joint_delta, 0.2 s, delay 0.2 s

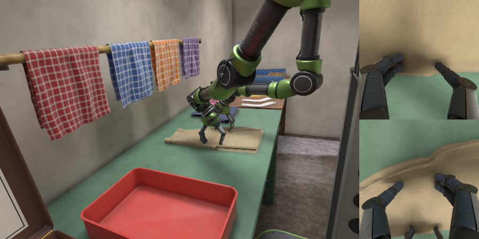R joints 14 -8 94 16 -49 156, 469 -297 30, 0 0 -100, -100 -7 0, 64, tips 0 -41 145, 12 40 147, -12 40 146. L joints -36 34 37 25 -103 39, 457 -112 30, 0 0 -100, -100 -7 0, 65, tips 0 42 145, 12 -40 146, -12 -41 146. Torso joints 728. Base. Camera 49 830 521, 50 -80 -33, -86 -50 -10

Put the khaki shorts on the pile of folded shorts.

R501503485504512495501t500500500i500500500m500500500 L500509471498518492501t500500500i500500500m500500500 B500500500
